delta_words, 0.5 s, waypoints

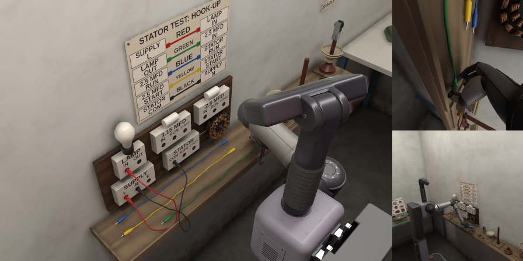R 259 1178 1145, 50 76 42, -70 7 71, 3, tips 15 28 90, 15 48 91, 6 38 53, -8 35 47. Base. Camera 1181, -1 70 72, 100 1 0

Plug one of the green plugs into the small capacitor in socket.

R right 6 up 78 away 13 tipaway 0 close 2t500505498i501494497m500500500r500501499
